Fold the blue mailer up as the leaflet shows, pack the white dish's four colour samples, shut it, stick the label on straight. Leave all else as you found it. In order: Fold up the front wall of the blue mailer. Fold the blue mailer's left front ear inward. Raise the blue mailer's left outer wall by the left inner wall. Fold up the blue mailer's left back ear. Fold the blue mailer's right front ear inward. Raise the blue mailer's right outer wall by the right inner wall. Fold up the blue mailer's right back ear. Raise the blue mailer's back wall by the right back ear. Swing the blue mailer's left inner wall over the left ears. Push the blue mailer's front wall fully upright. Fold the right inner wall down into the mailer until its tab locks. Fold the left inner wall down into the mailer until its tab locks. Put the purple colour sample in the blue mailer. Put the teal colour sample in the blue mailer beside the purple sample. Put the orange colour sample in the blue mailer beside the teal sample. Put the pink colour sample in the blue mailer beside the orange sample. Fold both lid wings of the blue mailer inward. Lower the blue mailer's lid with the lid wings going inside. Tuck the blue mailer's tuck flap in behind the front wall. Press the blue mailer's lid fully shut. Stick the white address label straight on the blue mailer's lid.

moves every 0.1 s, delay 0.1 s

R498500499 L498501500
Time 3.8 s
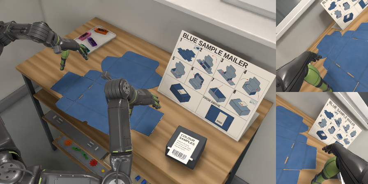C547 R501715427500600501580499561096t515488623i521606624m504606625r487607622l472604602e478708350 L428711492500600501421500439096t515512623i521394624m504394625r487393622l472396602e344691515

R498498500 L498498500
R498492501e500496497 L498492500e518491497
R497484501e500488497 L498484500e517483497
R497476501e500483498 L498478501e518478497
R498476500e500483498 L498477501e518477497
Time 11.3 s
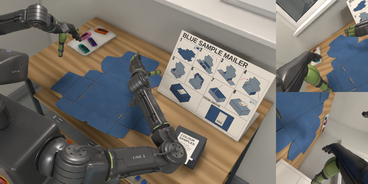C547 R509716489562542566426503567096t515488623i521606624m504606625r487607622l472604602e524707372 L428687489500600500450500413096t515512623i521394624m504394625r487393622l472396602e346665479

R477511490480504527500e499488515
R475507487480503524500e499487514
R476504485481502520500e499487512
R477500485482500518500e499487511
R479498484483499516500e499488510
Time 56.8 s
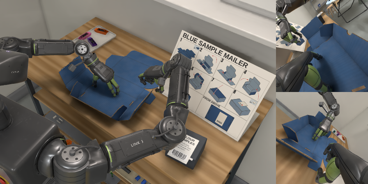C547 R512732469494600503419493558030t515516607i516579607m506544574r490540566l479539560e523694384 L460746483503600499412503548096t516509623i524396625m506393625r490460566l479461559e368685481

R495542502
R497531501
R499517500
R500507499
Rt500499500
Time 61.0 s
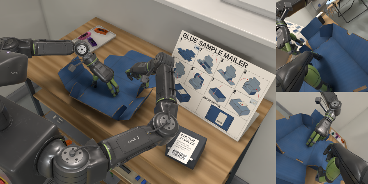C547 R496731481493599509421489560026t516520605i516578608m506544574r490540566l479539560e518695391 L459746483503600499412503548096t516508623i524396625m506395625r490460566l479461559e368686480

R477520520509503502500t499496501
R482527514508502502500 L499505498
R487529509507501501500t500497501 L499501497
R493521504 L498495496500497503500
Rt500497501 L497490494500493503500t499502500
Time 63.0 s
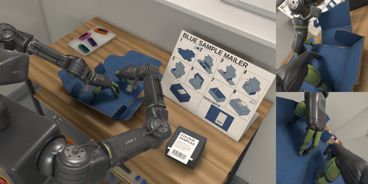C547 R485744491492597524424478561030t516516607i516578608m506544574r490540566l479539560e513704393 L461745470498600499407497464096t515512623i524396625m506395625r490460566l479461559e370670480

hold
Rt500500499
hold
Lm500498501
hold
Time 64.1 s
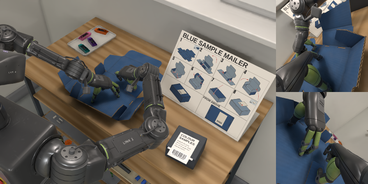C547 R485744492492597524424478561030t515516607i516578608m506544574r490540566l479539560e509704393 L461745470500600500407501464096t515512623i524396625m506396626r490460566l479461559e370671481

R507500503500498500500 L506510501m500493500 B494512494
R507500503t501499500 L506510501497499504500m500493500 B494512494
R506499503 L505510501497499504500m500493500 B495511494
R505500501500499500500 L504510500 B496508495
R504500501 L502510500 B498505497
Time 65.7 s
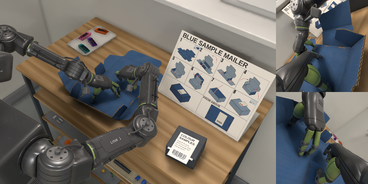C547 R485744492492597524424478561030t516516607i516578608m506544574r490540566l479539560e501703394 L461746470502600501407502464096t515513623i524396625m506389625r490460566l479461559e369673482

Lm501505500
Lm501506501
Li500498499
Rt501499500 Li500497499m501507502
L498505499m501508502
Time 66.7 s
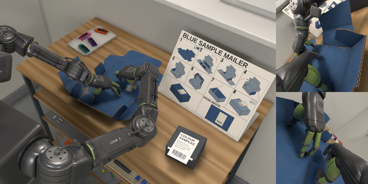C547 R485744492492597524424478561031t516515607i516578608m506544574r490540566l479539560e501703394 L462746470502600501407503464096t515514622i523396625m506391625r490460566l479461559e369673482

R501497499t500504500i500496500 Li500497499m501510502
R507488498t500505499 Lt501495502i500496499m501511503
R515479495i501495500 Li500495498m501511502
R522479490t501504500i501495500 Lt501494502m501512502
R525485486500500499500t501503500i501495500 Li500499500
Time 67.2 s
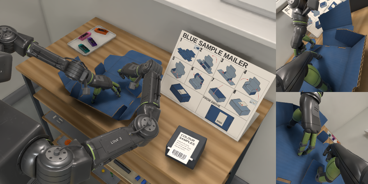C547 R489738490492597524424478561024t516520606i517573608m506544574r490540566l479539560e502701393 L462746470503600501407503464096t515514622i523394624m506391625r490460566l479461559e369673482

R519493489499501497500i501495500 Lm501513502
R513498493498502494500t500502500i500495500
R509501495497502493500t500503500i500495500 Lt501494502m501513502
R509501496497503493500t500504500i500495500 Li500501500
R509501496497503493500t501504500i501495500 Lt500494502
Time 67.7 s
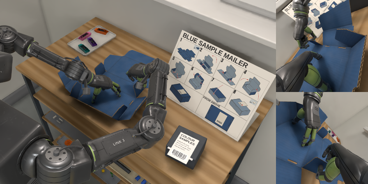C547 R498736485500598521424486564015t517524607i517565608m506544574r490540566l479539560e506698389 L462746470503600501407503464096t515513623i523394624m507393625r490460566l479461559e369673482

R510501495497502492500t501504500i501495500 Lt500494502m500512502
R509501495497502493500t501503500i501495500
R508501495498502493500t500504500i500495500 Lm501509502
R505501497t500504500i500495500
R502500499t500504500i501495500
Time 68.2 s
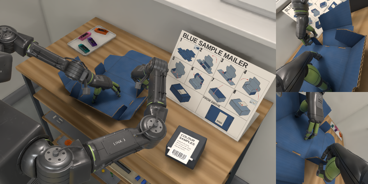C547 R503737483514598516426499567005t518530607i518558608m506544574r490540566l479539560e508696388 L462746470503600501407503464096t515512623i523394624m506396625r490460566l479461559e369673482

Rt500504500i501495500 Lm501508502
Rt500504499i501495499 Lm501507502
Rt500501499i500498499
Rt501506496i501495496m500499498r500500498l500500498 Lm501506502
Rt501512492i502490492m500500497r500500497
Rt502517490i503487490r500500497l501500497 Lm501505502
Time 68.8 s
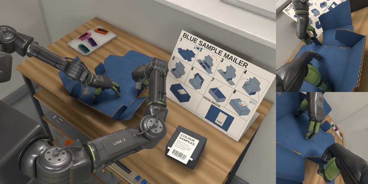C547 R504737483514598516426499567000t518534606i520551607m506544574r490540566l479539560e508696388 L462746470503600502407503464096t515512623i523394624m506396625r490460566l479461559e369673482

Rm500500497r500500497
Rt502518490i503485490m500500497r500500497l501501497
Rm500500497r500500497 Lm500504502
R499499499m500500497r500500497l500500498 Lt500496501
Rm500500497r500500497l500500498
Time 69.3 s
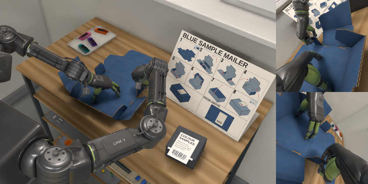C547 R503737483513598516426499567000t517535606i520550607m506545571r490540561l479540555e508696388 L462745470503600502407503464096t515511623i523394624m506396626r490460566l479461559e369673482

R500499498499501500500 Lm501503501
Rm500500497r500501498l500501498 Lt500497501
R500500499 Lm501502501
hold
Rm500500498r499501499l500501499 Lm501501501
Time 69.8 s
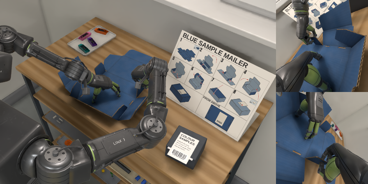C547 R503737483514598515426500567000t517535606i520550607m506547567r491541557l479541552e508695388 L462745470503600502407503464096t515511623i523394624m506396626r490460566l479461559e369673482

L497507498
L498503499t500498501
Rm500499498r500502499l500500499 L499500499m500501501
L499497500t500499500
R499499499 L498495501t501500500m499500500
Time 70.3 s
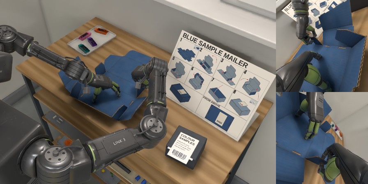C547 R503737483513598515426499567000t517536606i520550607m506547564r490543556l478542551e508695388 L462745470501600501407501464096t515510624i523394624m507395626r490460566l479461559e369672482

R497499501m500499499 L495496502t500502499
R494499503 L492497502m500499499
R492499503e498497504 L491499502m500498499
R492499503 L491499503t500501500
R493499503 L491499503
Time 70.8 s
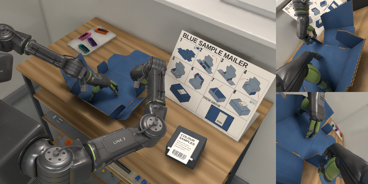C547 R501737484514598515426500567000t517536606i520550607m506546563r490543556l478542551e508695388 L459744471500600500407501464096t515512623i523394624m506394625r490460566l479461559e367672482

R494499503 L493499502
Ri504485487m500499499
hold
hold
hold
hold
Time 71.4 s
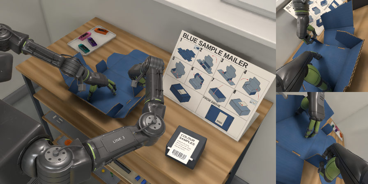C547 R500737485514598515426500567000t517536606i519550607m506545562r490543556l478542551e507695390 L457744472500600500407500464096t515512623i523394624m506393625r490460566l479461559e364671483

L499500500
hold
hold
L499499500
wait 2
R501499502 L502498502
R503499505 L504498505
R503499507 L506498507
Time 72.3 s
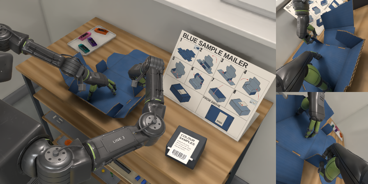C547 R500737486514598515426500567000t517536606i519550607m506545562r490543556l478542551e506694391 L457744473500600500407500464096t515512623i523394624m506393625r490460566l479461559e364672482

R503499507 L506498507e505497499
R504499507 L505497506e505497499
R504499507 L505497506e505499499
L503498504e504499499
R500499501
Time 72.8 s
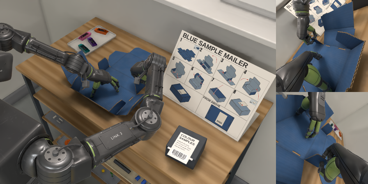C547 R502737490513598515426500567000t517536606i519550607m506545562r490543556l478542551e504693395 L460744477500600500407500464096t515512623i523394624m506393625r490460566l479461559e366671482

hold
hold
R497499498500499500500 L498500498
R495499497500498500500 L497500497500499501500
R495498497500497500500 L496500496499499502500
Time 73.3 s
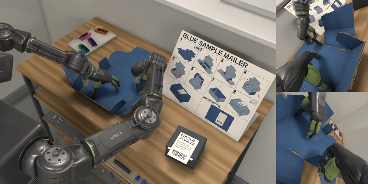C547 R502737490513598515425500567000t517536606i519550607m506545562r490543556l478542551e503694395 L460744477500600500407500464096t515512623i523394624m506393625r490460566l479461559e367670482

R495498497500497500500 L497499495
R494499497500497500500 L497500495499499502500
R494499496 L496500495
R494499496500498500500 L496499496500499501500
R495499497500497500500 L497499496500499501500
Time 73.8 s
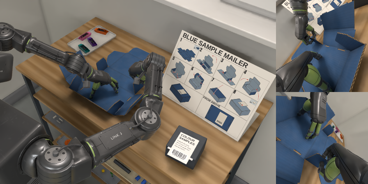C547 R500737489513598516423500563000t517536606i519550607m506545562r490543556l478542551e504694394 L459744475497600499407497463096t515512623i523394624m506393625r490460566l479461559e367670482

R496499498 L498499497
L499500498
L499503499
L499507499
Rt503517490i504484486 L499510499
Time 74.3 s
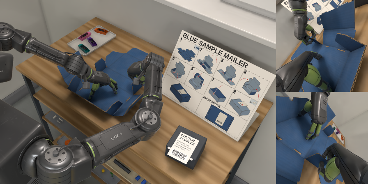C547 R499737488512598516421500562000t517536606i519550607m506545562r490543556l478542551e504694394 L458745474497600499408497462096t515512623i523394624m506394625r490460566l479461559e367670482

L498513499
L498512499
hold
Lm501498502
hold
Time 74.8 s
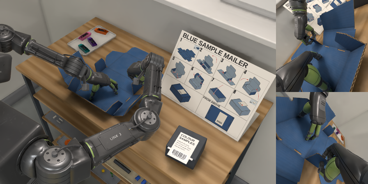C547 R498737488512598516421500562000t517536606i519550607m506545562r490543556l478542551e504694395 L459745474500600500408500462096t515512623i523394624m506396624r490460566l479461559e367672482

Lm501496502
hold
R500499499500501500500 L497512498
R502499498501505500500 L497513498m500495501
R503499497501509500500 L497514498m500494501
R505499496500510500500 L497516499
R504499495500509500500 L497517499m500493501
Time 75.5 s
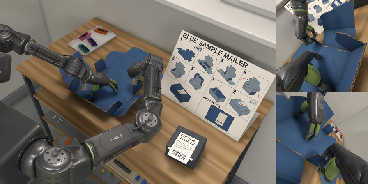C547 R499737488514598516426499567000t517536606i520550607m506545562r490543556l478542551e505695393 L459745475501600501408501462096t515512623i523394624m506396625r490460566l479461559e366672482

R501496494 L497516499497500506500
R498493491
R494492487499501500500e510493488 Lm500492501
R492492484501501498500e512495484
R490493483505500494500e514498477 Lm500491501
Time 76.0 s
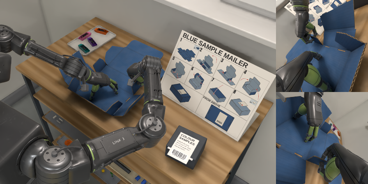C547 R498735484515598515431499573000t517536607i520550607m506545562r490543556l478542551e509694387 L459746475502600501407502462096t515512623i523394624m507396625r490460566l479461559e366672482

R489494483509500490500
R489496483511500488500 Lm499491501
R490499483512500488500 Lm499491501
R490502483509500491500 Lm499490501
R490504485506500494500 L497517499
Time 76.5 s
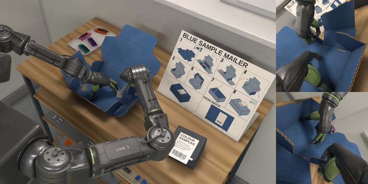C547 R493733477531590530431500573000t518536607i519550607m506545562r490543556l478542551e515694375 L459745475502600501407502462096t515512623i523394624m507395625r490460566l479461559e366672482

hold
R499501496
Lm499490499
Lm499489499
R500501498 Lt501501500
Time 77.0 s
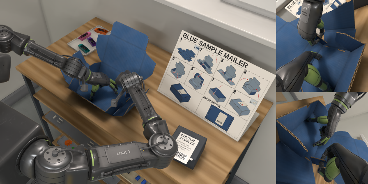C547 R490734474536586535431500572000t518536607i520550607m506545562r490543556l478542551e517696371 L459745474502600502407503462096t514512623i523394624m507395626r490460566l479461559e366673482

R497505494499502500500
R494509491499503500500 Lt501502499
R493511489
R494512488 Lt502503499m499489498
R494513488
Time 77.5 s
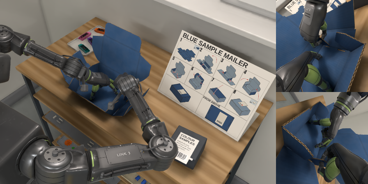C547 R488736471537586534433500574000t518536607i520550607m506545562r490543556l478542551e517697369 L459745474502600502407502462096t514511623i523394624m507394626r490460566l479461559e366673482

R495512490
R497507493 Lt502503499
R499504496 Lm499496501
Lm499499501
Lt502502499m499500502
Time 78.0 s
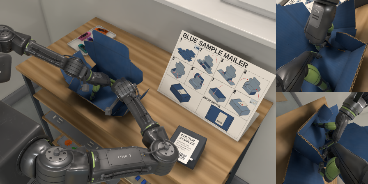C547 R486739468537586534433500574000t517536607i520550607m506545562r490543556l478542551e517699367 L459746475501600501407501462096t515513623i523394624m506386624r490460566l479461559e367672482

Lm499502502
Lm499503503
Lt503501500i501499500m499504503
Lt503501499m499506503
Lt503501499m499507503
Lt502503498i500501500m499508503
Lm499509503
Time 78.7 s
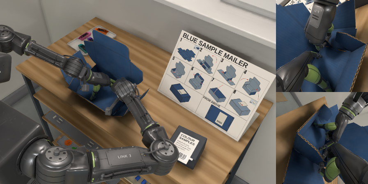C547 R486739468537586534433500574000t517536607i520550607m506545562r490543556l478542551e517699367 L459746475502600501407502463096t516513622i524394624m506388624r490460566l479461559e367673482

R499505497 Lm499510503
R499506497 Lm499511503
R499507497i504485488 Lm499512504
R499506497499501500500 Lm499513504
Lt500502499m500514504
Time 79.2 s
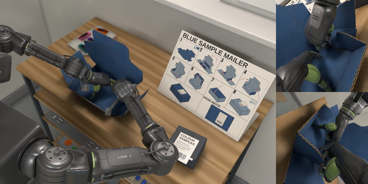C547 R486739468537586534433499574000t516536607i520550606m506545562r490543556l478542551e517699367 L460746475502600501407502463096t516515621i524394624m506388624r490460566l479461559e367673482

Lm500515504
Lm500516504
Lt500501500m500517504
hold
Lm500518504
Lm499519504
Lm499520504
hold
Lt500497502m500521504
Lm500522504
Rt506518489i504485489 Lt500497502
Lt500497502m500523504
L492504498t500496502
L491484497m499524503
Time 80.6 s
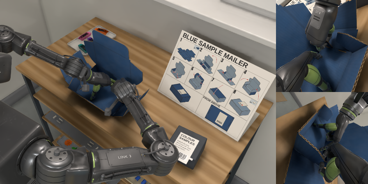C547 R485739467537586534433499574000t516536606i520550606m506545562r490543556l478542551e517699367 L460746475502600501407502462096t515514622i524394624m507390625r490460566l479461559e366672482

L491465498496499505500e494473498
Ri503486490 L492450499497498501500t500501500m500497500e487469498
L489449500496497498500m501484498e480473498
L485453502495496495500m501483497
L480456504494495493500m500489498
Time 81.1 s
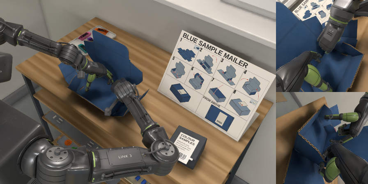C547 R485740467537586534433499574000t516536606i520550606m506545562r490543556l478542551e517699366 L455728474500600496408498460096t515512623i524394624m506405628r490460566l479461559e361661482

L475459507494494493500m500495499
L469466510494494493500
L463473513494494492500e450501494
L459483515494494492500e447506491
L456492518494494492500e446513488
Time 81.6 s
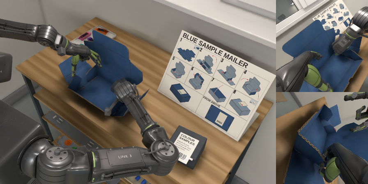C547 R485739467537586534433499574000t516536606i520550606m506545562r490543556l478542551e517699366 L442708479514598487413506450096t516512623i524394624m506394625r490460566l479461559e338658480

R501505498 L455499518494494493500e448518485
L455502519494494493500e449519481
L456505520495494492500
L457506521495494492500
L459509522495495493500
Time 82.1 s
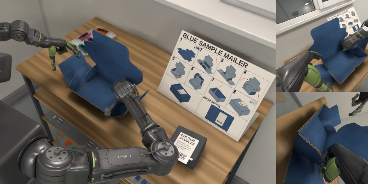C547 R485740467537586534433499574000t516536606i520550606m506545562r490543556l478542551e517699366 L416708490532592479422513439096t516512623i524394624m506394625r490460566l479461559e305669469

L461514524496496495500
L468524523497498497500
L479535518499499499500
L491541509
L502540499
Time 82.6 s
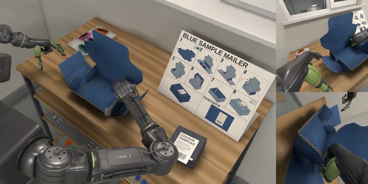C547 R485740467537586534433499574000t516536606i520550606m506545562r490543556l478542551e517699366 L400718501539589476426515434096t516512623i524394624m506394625r490460566l479461559e297675463

L511533491e508503508
L518523486e510500510
Rt507518488i503486491 L522511482501499499500e511499508
L523500478502497498500e509498507
L523492478504496498500e506500506
